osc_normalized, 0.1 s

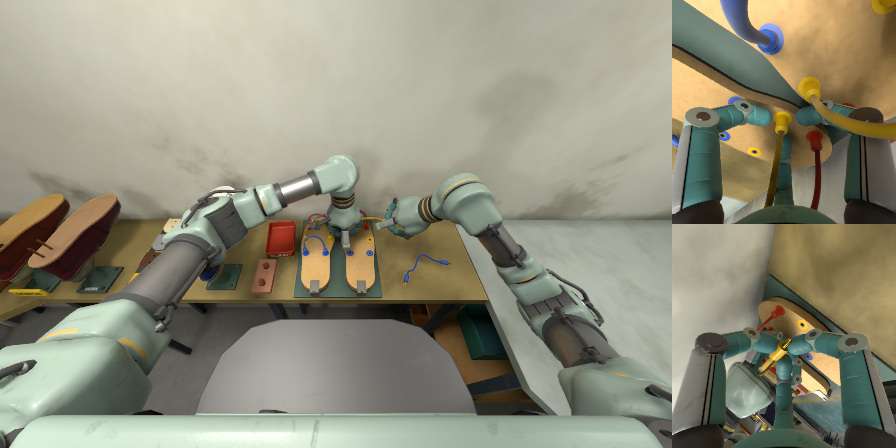R 517 -139 108, 43 43 -79, -90 17 -39, 13, tips 0 -16 132, 11 6 131, -13 8 131. L 521 -28 37, -3 -7 -100, 45 89 -7, 30, tips 0 23 133, 20 -11 133, -20 -12 132. Base. Head 0 49. Camera 105 -1 581, 66 0 -75, 0 -100 0

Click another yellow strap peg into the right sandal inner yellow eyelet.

[0.000, 0.008, -0.002, 0.014, 0.001, 0.000, 1.00, 0.000, 0.000, 0.000, 0.000, 0.000, 0.000, 0.000, 0.000, 0.000, -0.006, 0.004, 0.038, 0.001, 0.001, -0.024, 0.58, 0.000, 0.000, 0.000, 0.000, 0.000, 0.000, 0.000, 0.000, 0.000, 0.000, 0.000, 0.000, 0.000, 0.000]
